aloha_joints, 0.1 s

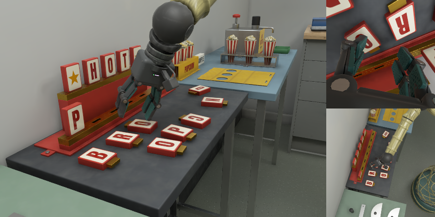R joints 113 -6 58 92 83 53 -48, 733 299 67, 45 10 -89, 42 85 31, 61. Torso joints 603. Camera 254 782 320, 59 -73 -35, -78 -62 -2
[1.969, -0.106, 1.021, 1.599, 1.450, 0.929, -0.833, 0.55, 0.603]

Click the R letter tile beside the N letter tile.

[1.958, -0.090, 1.032, 1.581, 1.530, 0.942, -1.072, 0.55, 0.603]
